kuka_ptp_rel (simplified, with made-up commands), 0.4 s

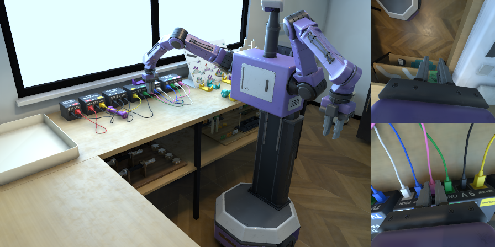R joints 126 35 -65 82 62 -62 12, 257 -729 55, 0 -4 -100, 100 0 0, 15. L joints 161 -14 -57 114 49 -81 -42, 329 486 277, 0 0 -100, 0 100 0, 24. Torso joints 681. Base. Camera 1337 916 801, -57 -69 -45, -77 64 0

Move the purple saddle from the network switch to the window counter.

R: PTP_REL {A1 0.11, A2 0.19, A3 -0.15, A4 -0.24, A5 -0.07, A6 -0.35, A7 0.11}
R: GRIP(29.7)
L: PTP_REL {A1 -0.03, A2 -0.12, A3 0.18, A4 -0.03, A5 0.10, A6 -0.02, A7 0.19}
SET_base({forward 0.0, left 0.0, turn_left 0.05})
